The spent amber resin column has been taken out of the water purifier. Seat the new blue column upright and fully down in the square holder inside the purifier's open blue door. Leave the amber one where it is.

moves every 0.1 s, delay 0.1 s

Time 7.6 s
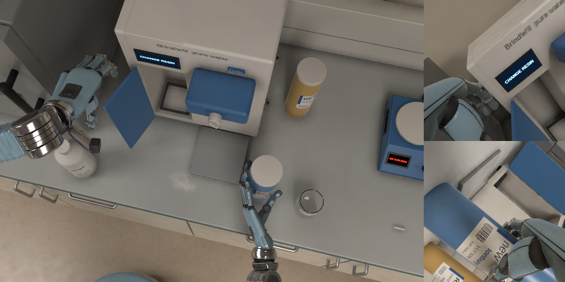C572 R539799309576500564436500576089t517583625i528689607m507689621r488686611l463671586e514787178 L435727347500600500478500403108t516477626i525345627m506345627r489344622l472344603e360717300

Rt503517492i499490508m500492504r500493505l499502496
R500500500t503516492i499490508m500495502r500493505
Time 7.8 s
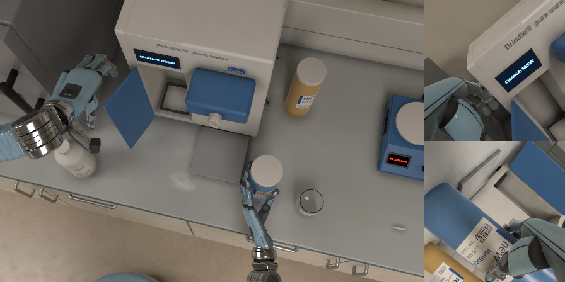C572 R539798308577500564436500577079t518588623i527684612m507684625r488682614l463672585e514787178 L435727347500600500477500403108t516477626i525345627m506345627r489344622l472344603e360717300

Rt503516492m500494503r501491507l499501498
Rm500492504r501491507
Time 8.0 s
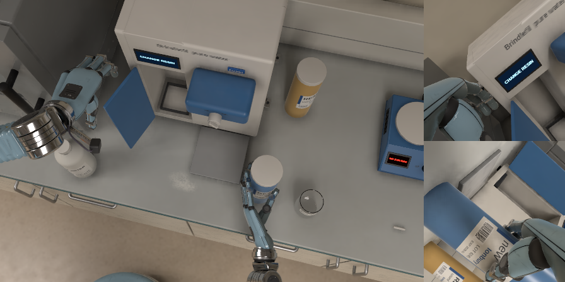C572 R539798308576500564436500576077t518589623i527682613m507681625r488681615l463671586e514787178 L435727347500600500477500403108t516477626i525345627m506345627r489344622l472344603e360717300

Rt503516491m500491505
hold
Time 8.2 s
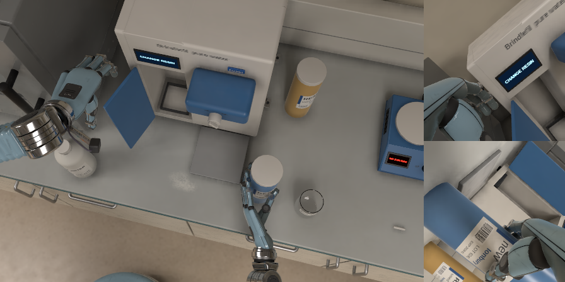C572 R539798309576499564436500576076t518588623i527682614m507679626r488680616l463671586e514787178 L435727347500600500478500403108t516477626i525345627m506345627r489344622l472344603e360717300

R500498500t503517491m500494503r500493505
R500488500
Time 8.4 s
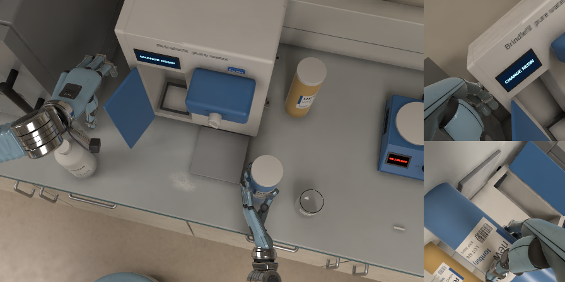C572 R539798309576500565435500576076t518588622i527681614m507678627r488679616l462671586e514787178 L435727347500600500478500403108t516477626i525345627m506345627r489344622l472344603e359717300

R497476501
R483468503501498501500
